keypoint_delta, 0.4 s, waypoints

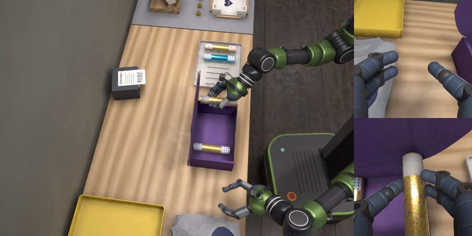R 105 1060 672, -67 74 7, 14 3 99, 22, tips 0 -19 145, 12 18 146, -12 21 147. L 126 1046 288, -85 50 18, 21 0 98, 40, tips 0 29 146, 12 -28 147, -12 -28 147. Base. Camera 1186, -3 87 49, 100 3 0

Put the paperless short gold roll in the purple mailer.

R482517404502501514498500484t500511496i500492497m500489497 L500500500501500504499500495t500500500i500500500m500500500 B500500500
